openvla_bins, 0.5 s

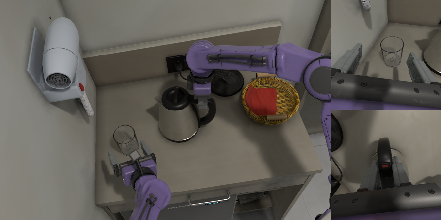R 122 -29 1051, 11 57 81, -7 82 -57, 29. L -117 126 990, -41 -47 78, 91 -23 34, 94. Camera 1023, -11 -56 -82

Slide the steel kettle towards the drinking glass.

124 109 141 123 102 89 4 133 146 174 164 154 114 255
